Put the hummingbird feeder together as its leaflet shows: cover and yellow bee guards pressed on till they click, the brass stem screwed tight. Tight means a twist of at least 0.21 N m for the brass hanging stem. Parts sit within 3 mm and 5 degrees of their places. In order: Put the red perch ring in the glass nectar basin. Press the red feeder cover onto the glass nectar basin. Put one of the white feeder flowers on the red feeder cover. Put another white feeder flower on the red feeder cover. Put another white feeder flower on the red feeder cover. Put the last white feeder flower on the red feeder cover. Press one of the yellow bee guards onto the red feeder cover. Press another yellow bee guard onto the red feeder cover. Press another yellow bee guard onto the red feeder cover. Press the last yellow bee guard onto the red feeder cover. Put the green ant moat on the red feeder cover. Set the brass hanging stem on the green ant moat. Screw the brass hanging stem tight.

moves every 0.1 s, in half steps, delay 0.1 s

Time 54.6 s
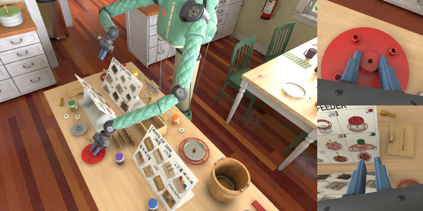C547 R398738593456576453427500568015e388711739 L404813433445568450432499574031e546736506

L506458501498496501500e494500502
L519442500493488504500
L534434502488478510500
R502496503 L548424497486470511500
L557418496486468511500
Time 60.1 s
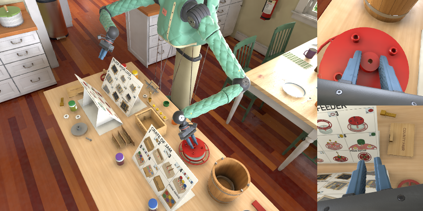C547 R399737593456576453427500568015e388711739 L573792439550567446427499432031e654729530

L520498520
L514496515
L508496509
hold
hold
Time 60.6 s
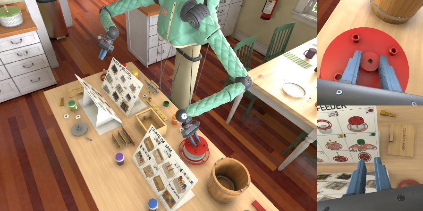C547 R398737593456576453427500568015e388711739 L576792442550567446427500432031e657728532

hold
L501500502
L501506502
L499508503
L499506503
L499506503
L500506504
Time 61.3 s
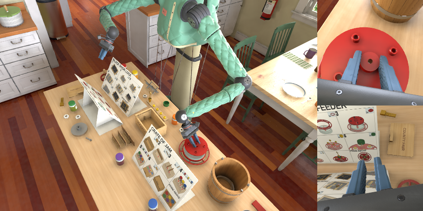C547 R398737593456576453427500568015e388711739 L576794442551567446427500432031e656729532

L500506504
L501508502
L501508502
L501508502
L501506502
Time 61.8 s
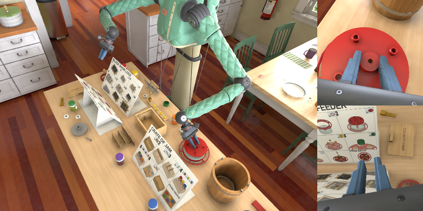C547 R398737593456576453427500568015e388711739 L576798442550567446427500432031e655731533

L502506503
L500506504
L499508503
L499508503
L501506502
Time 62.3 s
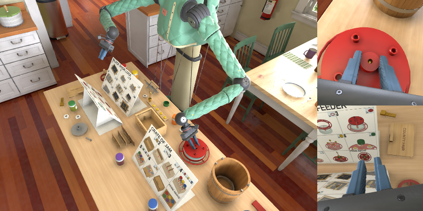C547 R398737593456576453427500568015e388711739 L576801442551567446427500432031e654732533

L501506502
L502508503
L500508504
L499506503
L499506503
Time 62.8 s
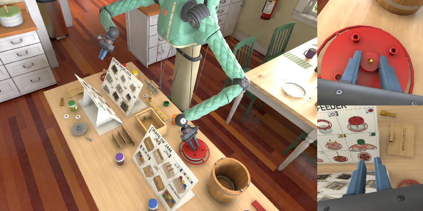C547 R398737593456576453427500568015e388711739 L576804442550567446427500432031e654733534

L499508503
L501508502
L502506503
L502496503
hold
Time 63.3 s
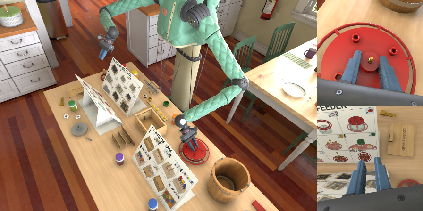C547 R398737593456576453427500568015e388711739 L576805442551567446427500432031e653734534

L501496502
hold
hold
hold
L500502504
L500508504
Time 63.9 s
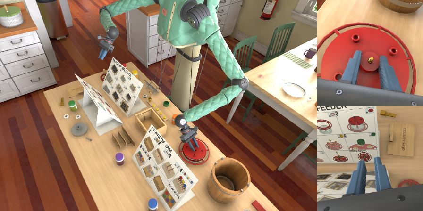C547 R398737593456576453427500568015e388711739 L576805442550567446427500432031e653734534

L502512503
L502516503
hold
L502518503
hold
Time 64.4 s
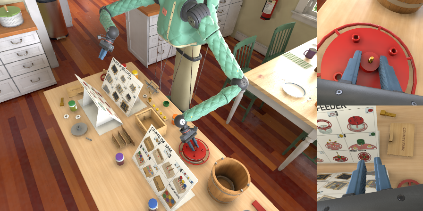C547 R398737593456576453427500568015e388711739 L576806442551566445427500431031e652734533

L502516503
L502508503
L502500503
L502496503
L501492502
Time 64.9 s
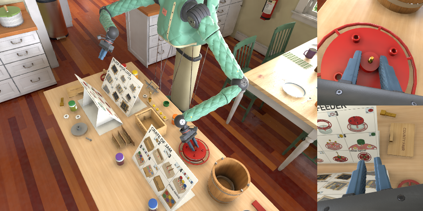C547 R398738593456576453427500568015e388712739 L576806442551567446427500431031e653734533

L499490503501502502500
hold
L500490504
hold
hold
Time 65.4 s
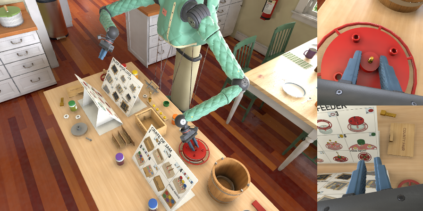C547 R398737593456576453427500568015e388711739 L576805442550568446427500432031e654733534

hold
L499494503
L501498502500500500511
hold
hold
hold
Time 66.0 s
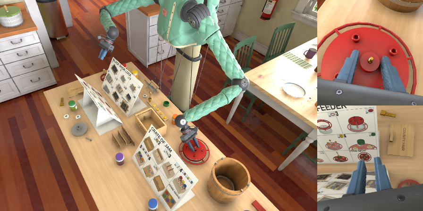C547 R398737593456576453427500568015e388711739 L576805442550568446427500432042e653733533

L500496504
L499482503
L500466507
L494460535505508504500
L487464565511514510500
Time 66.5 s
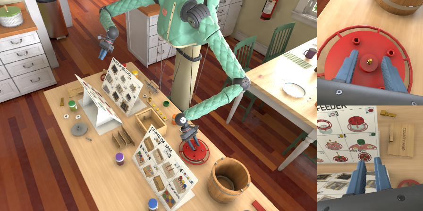C547 R398738593456576453427500568015e388711739 L576800444548569446425500434042e657730534

L481470588516520514500e542480528
L477476601519522514500e541486533
L472482608520522513500
L468484606520522513500
L467484604522522512500
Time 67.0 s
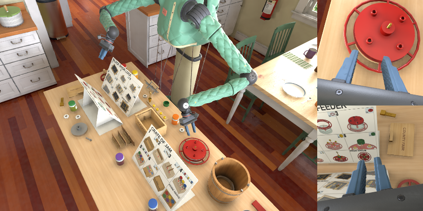C547 R398737593456576453427500568015e388711739 L569794471528583451413500450042e669724542

L466486605522522512503e520490520
L464486607524522511500e515496519
L462486608523522509504e509500513
L458488608523522509500e502500503
L457488606524522508500e496504498
